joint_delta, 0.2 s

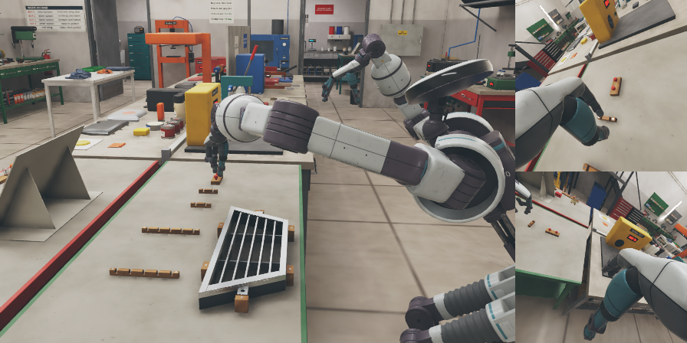R joints 105 71 -18 116 -98 111 -147, 582 -444 1196, 0 0 -100, 100 0 0, 119, tips 21 -14 152, 30 130 154, 6 130 155. L joints 151 35 -115 85 103 -46 14, 896 92 986, 0 1 -100, -82 57 1, 12, tips 21 -35 153, 23 -81 155, 9 -54 93. Torso joints 293. Base. Camera 109 1454 1489, 40 -86 -31, -91 -42 0

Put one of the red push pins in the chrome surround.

R500500500500500500500500t500500500i500500500 L502452492485415489671501t500500500i500500500m500500500 B500500500
